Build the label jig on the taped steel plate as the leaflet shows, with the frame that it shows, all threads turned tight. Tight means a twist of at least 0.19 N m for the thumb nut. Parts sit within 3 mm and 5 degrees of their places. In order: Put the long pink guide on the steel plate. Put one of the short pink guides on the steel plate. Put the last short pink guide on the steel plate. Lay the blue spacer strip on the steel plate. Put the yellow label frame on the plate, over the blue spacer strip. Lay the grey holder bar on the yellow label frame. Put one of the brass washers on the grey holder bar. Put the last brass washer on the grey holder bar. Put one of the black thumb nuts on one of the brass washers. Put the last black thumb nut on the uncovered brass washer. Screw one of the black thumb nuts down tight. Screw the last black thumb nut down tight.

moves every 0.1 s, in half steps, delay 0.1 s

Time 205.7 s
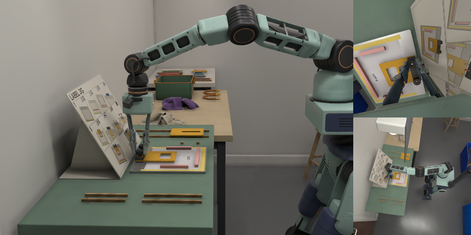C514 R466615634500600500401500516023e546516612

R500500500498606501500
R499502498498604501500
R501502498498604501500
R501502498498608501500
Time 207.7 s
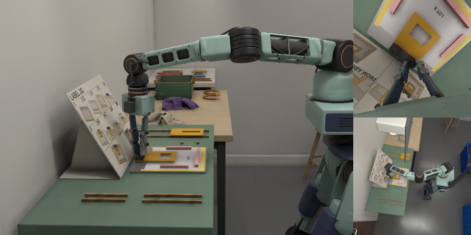C514 R466615634500600500573500432023e547530602

hold
hold
R500500500
hold
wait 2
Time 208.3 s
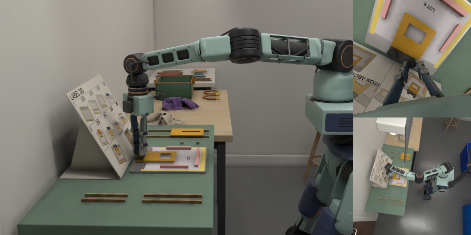C514 R466615634500600500563500422023e547530602

R500500500500500500511
hold
R501502498
hold
hold
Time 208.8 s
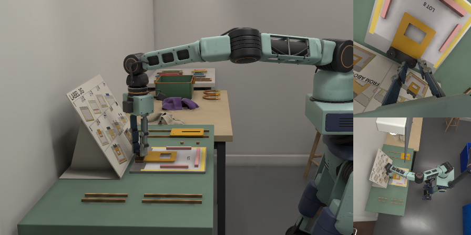C514 R466615633500600500563500422034e547530602

hold
R500494500
R500486500
R502474501
R508466500
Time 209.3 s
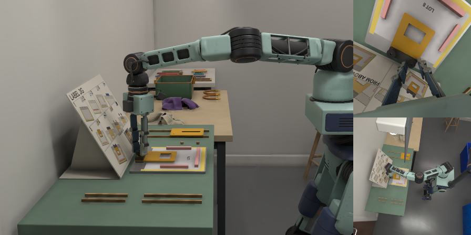C514 R466614633500600500563501422034e547529602

R522458497
R535452498
R543452497
R545458497
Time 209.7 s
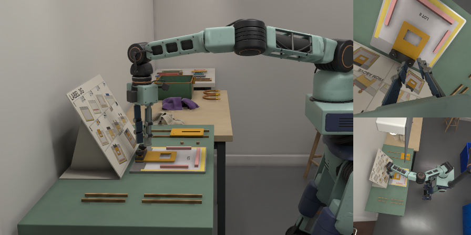C514 R471605633500600500563501422034e551523598

R537468497
R522480497
R508492500
hold
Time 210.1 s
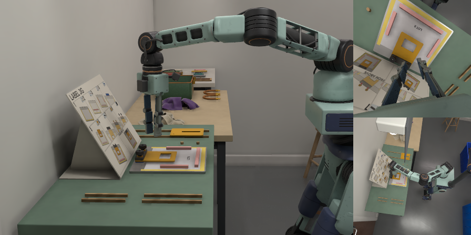C514 R478598632499600500563501422034e556516593

hold
hold
hold
hold
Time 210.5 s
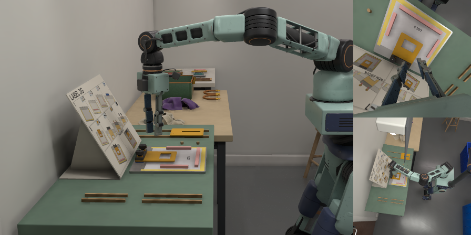C514 R478598633500600500563500422034e556516593

hold
hold
hold
hold
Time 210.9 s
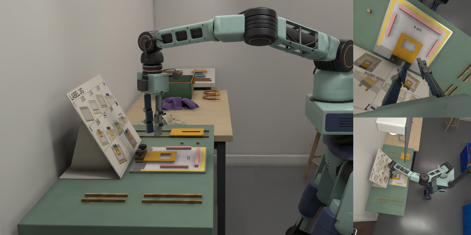C514 R478598633500600500563500422034e556516593

hold
hold
hold
hold
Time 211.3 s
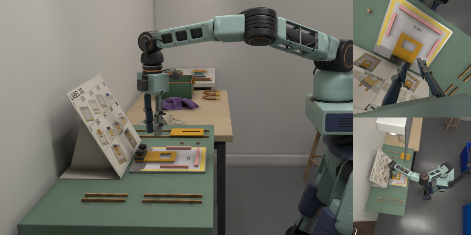C514 R478598633500600500563500422034e556516593

done
